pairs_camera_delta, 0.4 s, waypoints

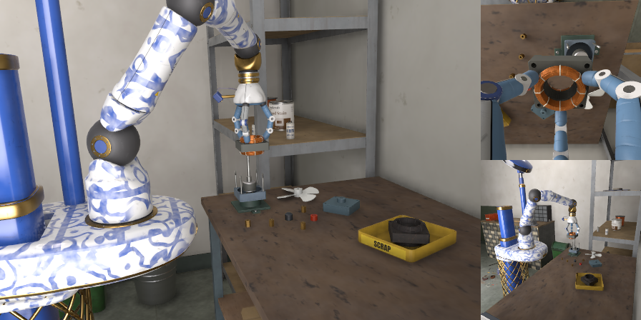R 31 -69 1212, 5 98 20, 30 -21 93, 63, tips 0 -40 146, 33 19 146, -35 21 146. Base. Camera 420, -5 -98 -21

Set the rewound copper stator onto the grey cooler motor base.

position x=-10 y=+15 z=+52 rotation rx=+0.0 ry=-1.4 rz=-0.8 grip=-15 thumb thumb_x=+0 thumb_y=+23 thumb_z=-7 index index_x=-26 index_y=-15 index_z=-11 middle middle_x=+27 middle_y=-19 middle_z=-11
